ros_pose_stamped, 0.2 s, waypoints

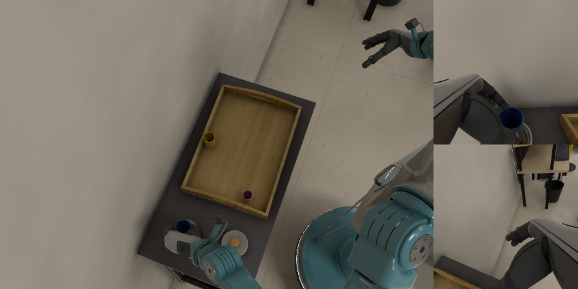R 411 -169 278, 43 66 -62, 52 -74 -42, 96, tips 15 -12 123, 21 106 124, 4 106 125. L 378 499 139, 43 -33 -84, -61 -80 0, 22, tips 15 -21 124, 15 -71 126, 6 -45 64. Base. Camera 91 559 1284, 34 -22 -92, -62 -78 -4
right_pose: {position: {x: 0.4110, y: -0.1688, z: 0.2784}, orientation: {x: -0.880, y: -0.188, z: -0.309, w: 0.307}}
right_gripper: {position: 0.0960}
right_thumb: {thumb_x: 0.0150, thumb_y: -0.0119, thumb_z: 0.1231}
right_index: {index_x: 0.0212, index_y: 0.1056, index_z: 0.1243}
right_middle: {middle_x: 0.0040, middle_y: 0.1062, middle_z: 0.1253}
left_pose: {position: {x: 0.3782, y: 0.4988, z: 0.1389}, orientation: {x: 0.910, y: -0.307, z: 0.265, w: 0.090}}
left_gripper: {position: 0.0225}
left_thumb: {thumb_x: 0.0153, thumb_y: -0.0206, thumb_z: 0.1243}
left_index: {index_x: 0.0149, index_y: -0.0713, index_z: 0.1256}
left_middle: {middle_x: 0.0064, middle_y: -0.0449, middle_z: 0.0635}
base: {forward: 0.0000, left: 0.0000, turn_left: 0.000}

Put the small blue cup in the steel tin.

left_pose: {position: {x: 0.3782, y: 0.4988, z: 0.1199}, orientation: {x: 0.910, y: -0.307, z: 0.265, w: 0.089}}
left_gripper: {position: 0.0073}
left_thumb: {thumb_x: 0.0163, thumb_y: -0.0312, thumb_z: 0.1225}
left_index: {index_x: 0.0163, index_y: -0.0598, index_z: 0.1234}
base: {forward: -0.0002, left: 0.0001, turn_left: 0.000}
